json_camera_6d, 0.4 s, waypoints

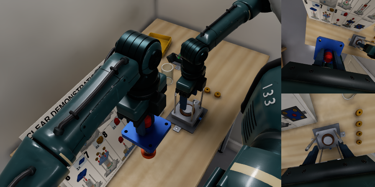R 162 18 892, 6 65 76, 57 -65 50, 66. L 10 68 588, 7 65 76, 55 -66 51, 27. Base. Camera 794, -6 -65 -76
{"right": {"position": [0.162, 0.018, 0.892], "rotation": [-0.818, -0.402, 0.410, 0.571, -0.647, 0.505], "gripper": 0.066}, "left": {"position": [0.010, 0.068, 0.588], "rotation": [-0.831, -0.386, 0.401, 0.552, -0.658, 0.511], "gripper": 0.027}, "base": [0.000, 0.000, 0.000]}

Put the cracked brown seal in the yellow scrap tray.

{"right": {"position": [0.165, 0.055, 0.936], "rotation": [-0.819, -0.403, 0.408, 0.570, -0.646, 0.508], "gripper": 0.066}, "left": {"position": [0.010, 0.067, 0.587], "rotation": [-0.831, -0.386, 0.400, 0.552, -0.659, 0.510], "gripper": 0.000}, "base": [0.000, 0.000, 0.000]}
